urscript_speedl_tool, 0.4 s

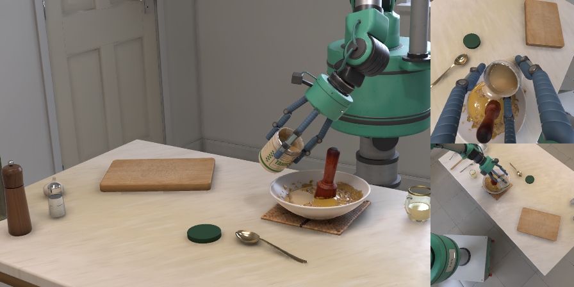R 135 569 1621, -64 76 8, -50 -50 71, 81. Camera 726, -1 32 95, 100 4 0

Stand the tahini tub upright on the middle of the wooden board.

speedl(in_tool([0.004, 0.010, -0.004, 0.07, -0.01, 0.04]), a=5)
rq_move(112)
